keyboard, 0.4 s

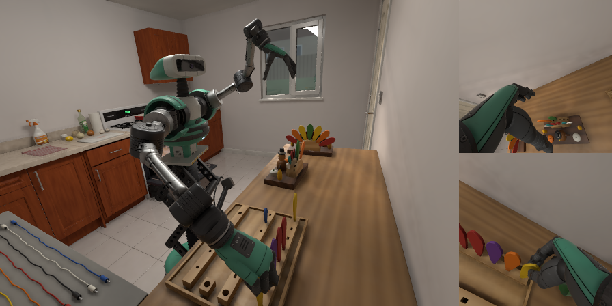R 31 399 338, 10 98 18, 88 0 -48, 3, tips 15 35 124, 24 52 126, 6 54 125, -10 41 66, -21 39 59. L 211 8 970, 0 100 0, -97 0 24, 96, tips 15 12 123, 21 -106 124, 4 -106 125, -13 -107 122, -28 -104 102. Base. Camera 1402, -3 33 94, 100 8 0

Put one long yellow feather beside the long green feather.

R> r14 x3 thumb 2 15 -6 index -2 -7 -3 middle -1 -7 -3 ring 0 0 -4 little 1 0 -4
